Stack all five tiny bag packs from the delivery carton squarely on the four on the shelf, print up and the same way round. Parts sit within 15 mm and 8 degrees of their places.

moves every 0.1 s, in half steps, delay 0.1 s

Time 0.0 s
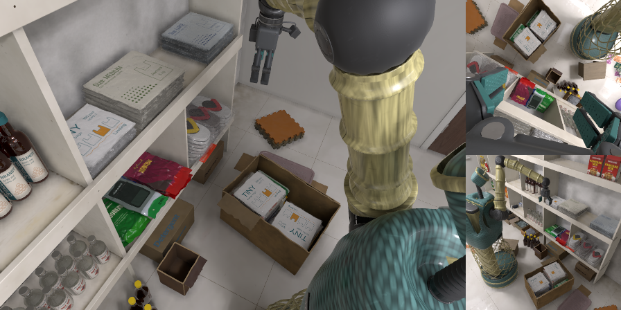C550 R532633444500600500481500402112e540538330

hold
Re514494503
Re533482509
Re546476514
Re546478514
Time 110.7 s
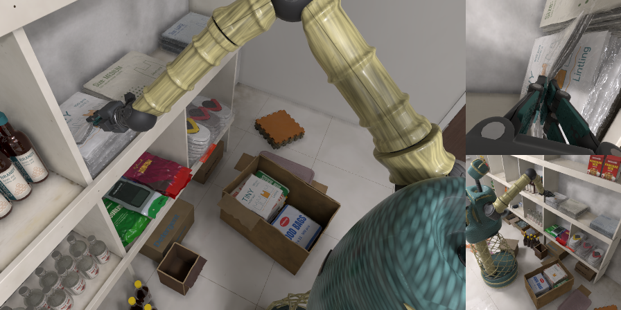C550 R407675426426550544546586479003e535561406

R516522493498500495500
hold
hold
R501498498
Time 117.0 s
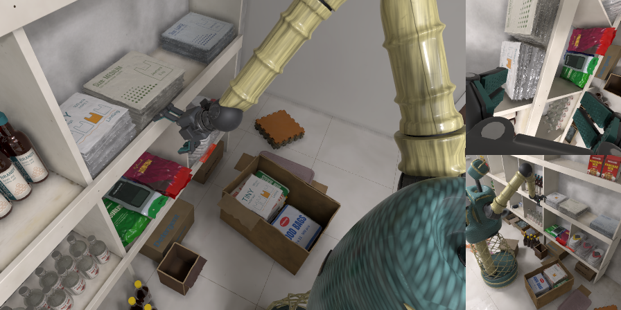C550 R466671413431565532557576469112e575538415

R493550545497506501500e475536527
R495556545496506500500e474540529
R498560549496506500500e473542530
R501566552498506499500e473546530
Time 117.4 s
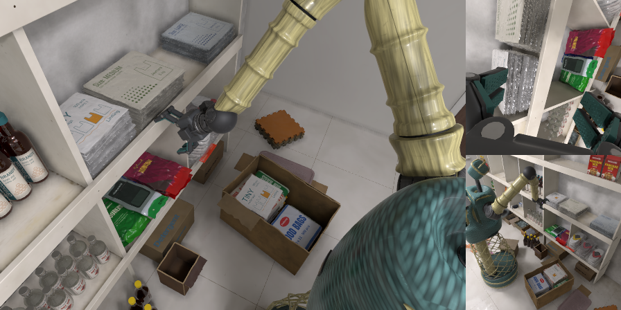C550 R464682423432565534555575464112e570546421

R503572555498506499500e473552532
R506580556496506499500e473556532
R510584557496506499500e473558532
R516588560499506497500e473562532
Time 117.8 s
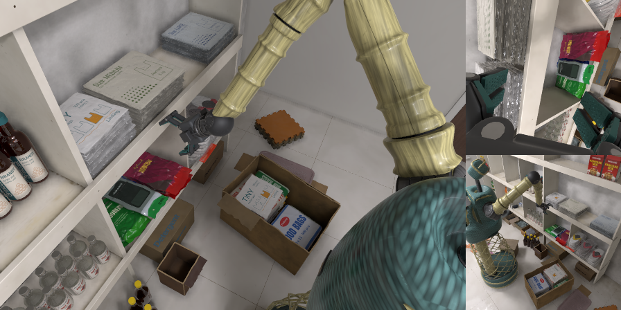C550 R464698435434567535554574460112e564557428

R523592558499506497500e473564532
R528598560497506497500e475568531
R533602560497506497500e477572532
R542606559497506497500e478574530
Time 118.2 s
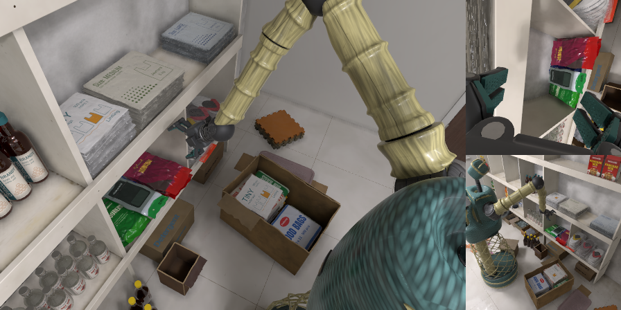C550 R469719448437569536554572456112e558572436

R547606557498504495500e480576529
R552610554498504493500e483578528
R561610553498504493500e482580523
R566612551498502493500e487582523
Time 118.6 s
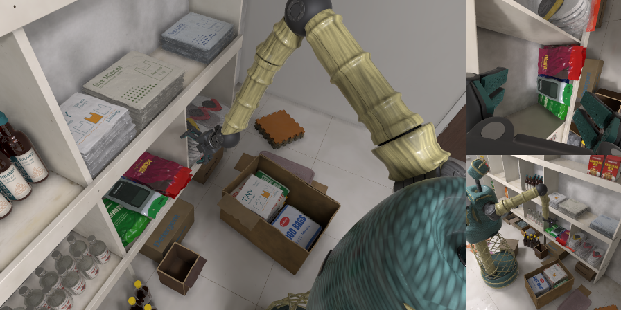C550 R478743461441572537555569452112e554589442

R571612549498502493500e489584522
R576610547498502493500e492584521
R579608541499500491500e492582516
R582606538499500491500e498586516
